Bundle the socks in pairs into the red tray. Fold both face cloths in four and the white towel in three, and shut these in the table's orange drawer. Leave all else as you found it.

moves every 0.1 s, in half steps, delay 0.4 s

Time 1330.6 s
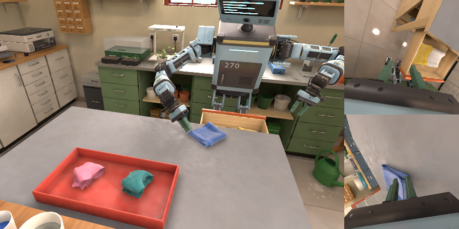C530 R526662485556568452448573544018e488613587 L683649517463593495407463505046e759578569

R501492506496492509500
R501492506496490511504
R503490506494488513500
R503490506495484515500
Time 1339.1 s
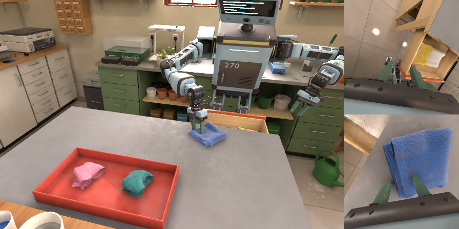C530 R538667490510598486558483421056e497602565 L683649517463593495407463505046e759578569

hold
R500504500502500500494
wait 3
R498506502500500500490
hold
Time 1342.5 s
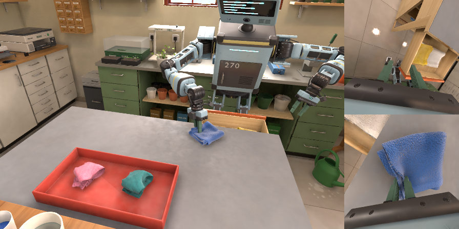C530 R539667490511598485559481421014e497602565 L683649517463593495407463505046e759578569

R498476502507500505500
R502470500507500505500
R503466495507502505500
R507460493509506506500
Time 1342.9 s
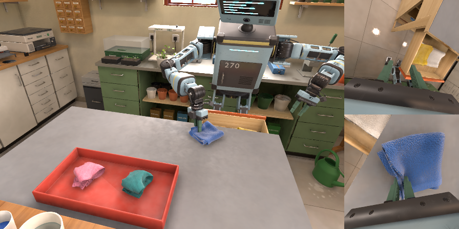C530 R539665490510599486559483421012e497602565 L683649517463593495407463505046e759578569

R509456492512510508500e519470470
R511454492512510508500
R511460492512510508500
R507478495
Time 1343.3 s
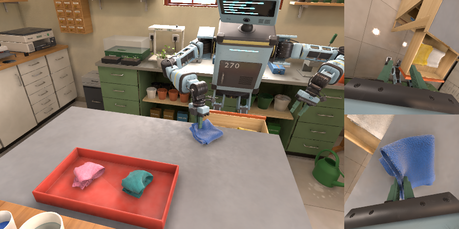C530 R539659490506599492558490419011e498599562 L683649517463593495407463505046e759578569

hold
R498500500500502500500
hold
R500500500
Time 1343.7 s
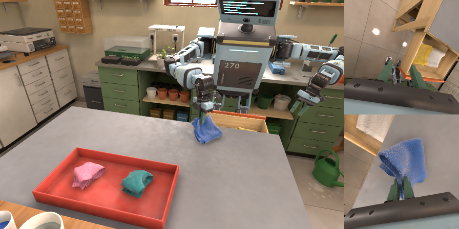C530 R541650488500600500553500415011e503593556 L683649517463593495407463505046e759578569

hold
hold
hold
hold
hold
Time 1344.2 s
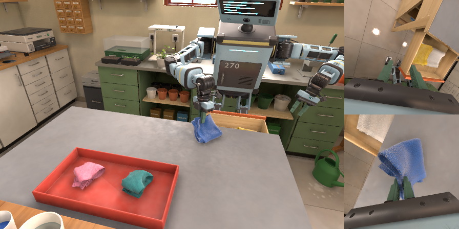C530 R541649488500600500552500415011e504592555 L683649517463593495407463505046e759578569

hold
R504482497500504500500
R505464495500508500500
R509450492500510500500
R511450494502512500500
R513450495500514500500
R516452499500516500500
R522450510500520500500
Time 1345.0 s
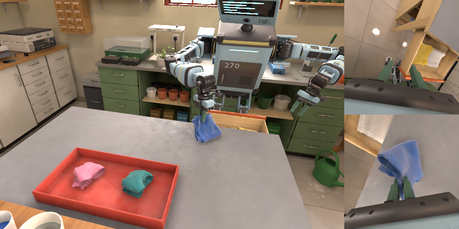C530 R542646487500600500550500413011e504591554 L683649517463593495407463505046e759578569

R528454519500524500500
R534466526500526500500e500484498
R535480532502528500500
R538492538502528500500
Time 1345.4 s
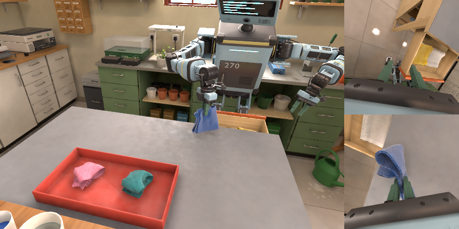C530 R545635486500600500541500409011e505587552 L683649517463593495407463505046e759578569

R541500543500528500500
R542506551500528500500
R541510553502528498500
R538512552502526498490
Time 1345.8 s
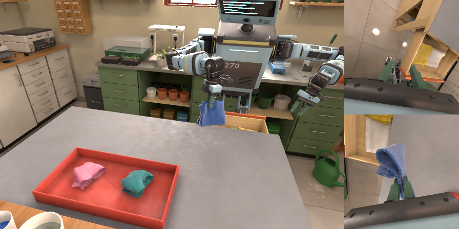C530 R551627491500600500523500403011e505584552 L683649517463593495407463505046e759578569

R536514548500524500500
R533520543500520500500
R528528537500518500500e500514502
R525540534502516500500e501518504
